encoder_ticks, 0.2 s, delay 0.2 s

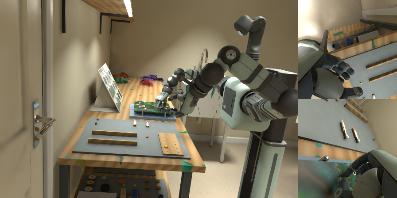R joints 143 87 42 119 54 -11 -97, 423 -319 54, 3 2 -100, 73 68 4, 3, tips 15 27 90, 15 48 92, 6 38 53, -9 36 47. L joints 145 72 68 92 84 -38 66, 473 334 268, 56 -79 -24, 14 -19 97, 25, tips 12 -21 105, 18 -58 106, 4 -58 106, -10 -58 102. Torso joints 622. Base. Camera 622 1200 500, -8 -97 -24, -99 6 9
3671,3041,2531,3403,2666,1925,947,3,15,27,90,15,48,92,6,38,53,-9,36,47,3701,2869,2818,3100,3009,1613,2793,25,12,-21,105,18,-58,106,4,-58,106,-10,-58,102,622,0,0,2048

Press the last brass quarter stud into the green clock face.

3663,2931,2583,3478,2636,1946,1124,12,14,20,90,14,57,92,6,37,59,-9,35,51,3701,2868,2818,3099,3009,1613,2793,25,12,-20,105,18,-58,106,4,-58,106,-10,-58,102,622,0,0,2048
